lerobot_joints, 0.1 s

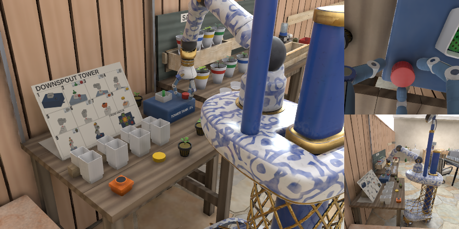R joints -3 58 -13 86 21 38 -23, 586 -45 97, 1 2 -100, 100 4 1, 56, tips 0 -37 146, 31 18 146, -31 18 146. Torso joints 575. Base. Camera -640 733 710, 78 -44 -45, -49 -87 0
{"j1.pos": -3.3, "j2.pos": 58.3, "j3.pos": -13.2, "j4.pos": 85.9, "j5.pos": 20.8, "j6.pos": 37.8, "j7.pos": -22.7, "grip.pos": 40, "thumb_x.pos": 0.0, "thumb_y.pos": -36.6, "thumb_z.pos": 146.3, "index_x.pos": 31.2, "index_y.pos": 17.8, "index_z.pos": 146.1, "middle_x.pos": -31.3, "middle_y.pos": 18.3, "middle_z.pos": 146.3, "t1.pos": 575.4, "forward.pos": 0.0, "left.pos": 0.0, "turn_left.pos": 0.0}

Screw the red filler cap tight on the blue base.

{"j1.pos": 1.2, "j2.pos": 58.0, "j3.pos": -6.7, "j4.pos": 84.8, "j5.pos": 11.5, "j6.pos": 38.1, "j7.pos": -44.7, "grip.pos": 40, "thumb_x.pos": 0.0, "thumb_y.pos": -36.5, "thumb_z.pos": 146.0, "index_x.pos": 31.7, "index_y.pos": 17.9, "index_z.pos": 146.1, "middle_x.pos": -31.4, "middle_y.pos": 18.4, "middle_z.pos": 146.3, "t1.pos": 575.3, "forward.pos": 0.0, "left.pos": 0.0, "turn_left.pos": 0.0}
